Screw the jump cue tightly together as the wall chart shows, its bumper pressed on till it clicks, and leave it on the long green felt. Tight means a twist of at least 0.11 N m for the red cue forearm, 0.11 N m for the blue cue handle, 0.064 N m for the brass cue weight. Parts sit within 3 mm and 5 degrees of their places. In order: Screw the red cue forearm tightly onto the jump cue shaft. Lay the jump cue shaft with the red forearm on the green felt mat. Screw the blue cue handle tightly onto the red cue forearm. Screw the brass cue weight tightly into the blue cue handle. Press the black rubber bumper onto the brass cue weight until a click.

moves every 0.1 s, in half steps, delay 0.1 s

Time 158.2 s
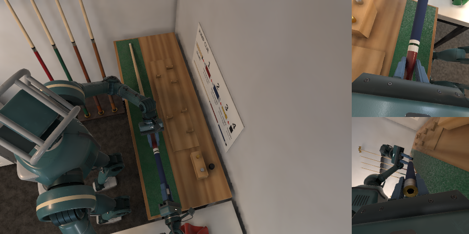C562 R505776307476510596533594499029e447780231 L491784357515581444403500474024e431769433

R499502502472510606500
R499502502474510606500
R496500501474510606500
R496500501472510606500
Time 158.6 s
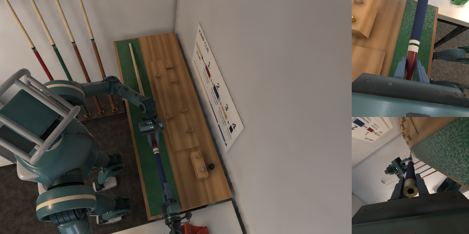C562 R505776307476511596454587479029e449774224 L491784357515582444403500474024e431768433

R497500503472510606500
R497500503472510606500e511472479
R496500501472510606500
R494500501474510606500
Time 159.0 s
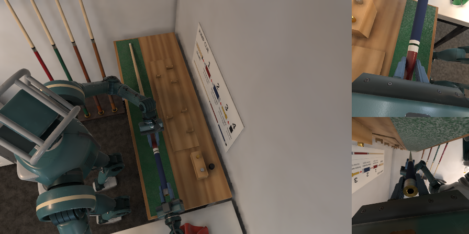C562 R505776307475511596406521473029e452767219 L491784357515582444403500474024e431768433

R496500501472510606500
R497498503471510605500
R497500503473510602500e513476488
R497500503478508584500
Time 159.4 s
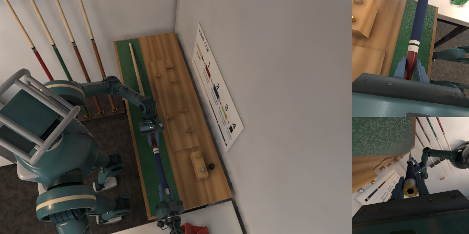C562 R505776307475511596419443485029e455760215 L491784357515582444403500474024e431769433

R497498503483504562514
R497498503492502533505
R496500501497500511500
hold
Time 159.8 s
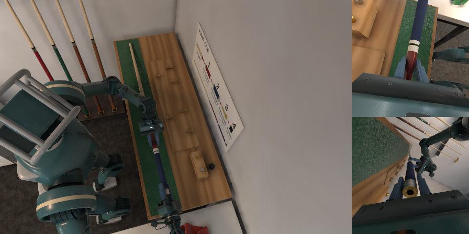C562 R504776307474511596439421493034e456758214 L491784356515582444403500474024e431769433

R502500500502498491509
R502500500514494451500
R500500500526490409500
R500500502529488389500
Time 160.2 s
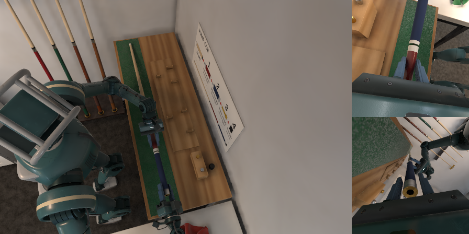C562 R504776307474510596416448483043e455761215 L491784356515582444403500474024e431769433

R502500501530488385500e485538520
R502500500530488385500
R502500500529488387500
R502498501529488387500
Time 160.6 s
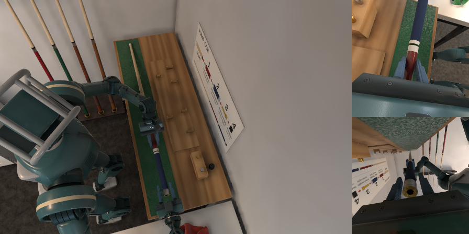C562 R505776307475511596410534473043e452768220 L491784356515582444403500474024e431769433

R500498502531488387500e485538531
R500498500530488385500
R502500500529488387500
R502500500530486385500
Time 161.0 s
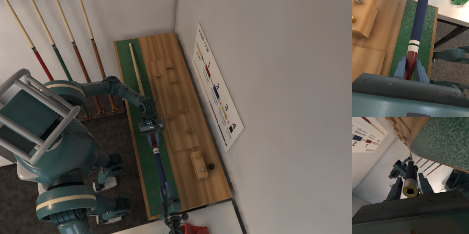C562 R505776307475510596472594483043e449776226 L491784356515582444403500474024e431768433

R502498500530488385500e491532535
R500498500529488387500
R498498500528488385500
R500498500530488385500
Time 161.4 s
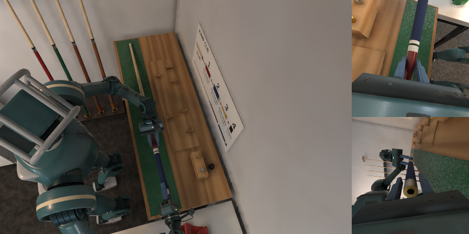C562 R505776307476510596555584505043e447782233 L491784356515582444403500474024e431768433

R500500500530486385500e495524538
R500500500529486387500
R498498500529486387500
R498498500529488387500
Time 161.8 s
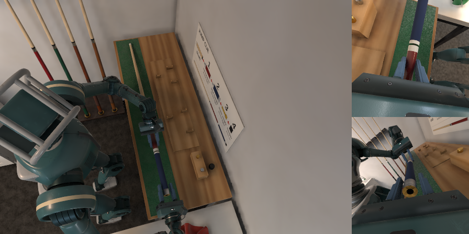C562 R505776307475509596596510525043e446786240 L491784356515582444403500474024e431768433

R500500500530488385500
R500500498530486385500e500516533
R498500499529486387500
R498502500528486385500e501502504
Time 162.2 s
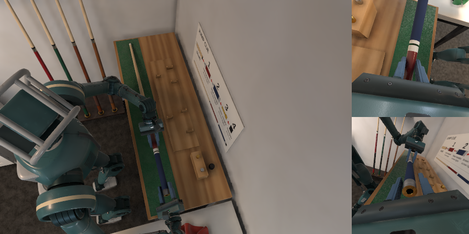C562 R504776307474509596566429525043e446789247 L491784357515582444403500474024e431769433

R498502500526488392500
R500502500518492433500
R500500500506496476500
hold
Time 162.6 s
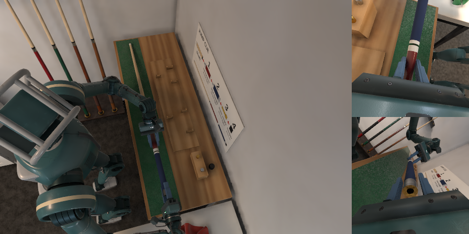C562 R504776307474510596520403516043e446789247 L491784357515582444403500474024e431769433

hold
R500500500500502502500
R500502500500502502460
R498502500500502500460
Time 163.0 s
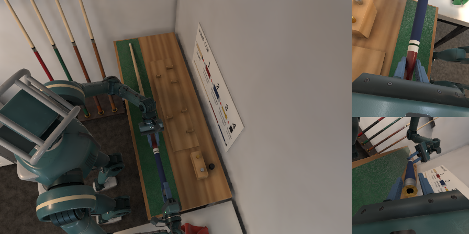C562 R504776307474510596521403516039e446790247 L491784356515582444403500474024e431769433

R498500500500500500461
R500500500500500500500
hold
hold
R500500500498502509500
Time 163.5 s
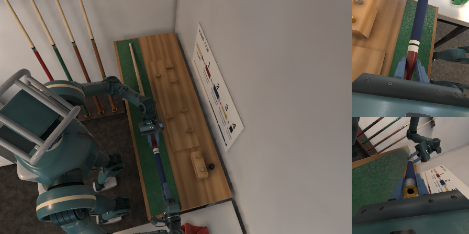C562 R504776307475510596520403516028e445790247 L491784357515582444403500474024e431769433

R500500500488506549500
R500500500478510590500
R500500500472512608500
R498498500471512613500
